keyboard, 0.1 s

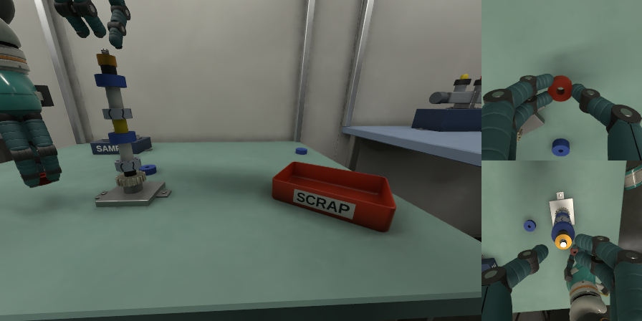R -199 -103 296, -1 100 0, -3 0 -100, 30, tips 0 -24 145, 12 23 147, -12 23 147. L -327 104 262, 1 100 1, -83 1 56, 19, tips 0 18 146, 12 -17 147, -12 -18 146. Base. Head -19 18. Camera 164, 0 30 95, 100 0 0

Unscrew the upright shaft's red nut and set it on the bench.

L> d1 f12 s1 e1 x15
